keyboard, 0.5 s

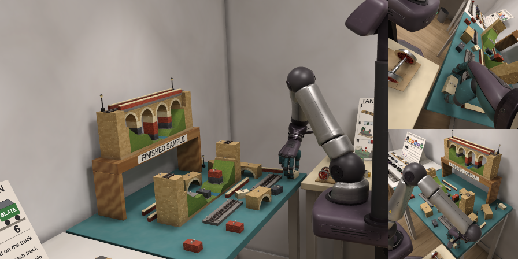R 378 622 1754, 0 100 0, -60 0 -80, 50, tips 15 14 125, 24 78 125, 7 78 125, -10 41 66, -21 39 59. Camera 643, -1 23 97, 100 6 0

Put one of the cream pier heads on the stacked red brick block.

> d1 r2 x19 thumb 1 14 -2 index -1 -6 -1 middle 0 -6 -2 ring 0 0 -3 little 1 0 -3
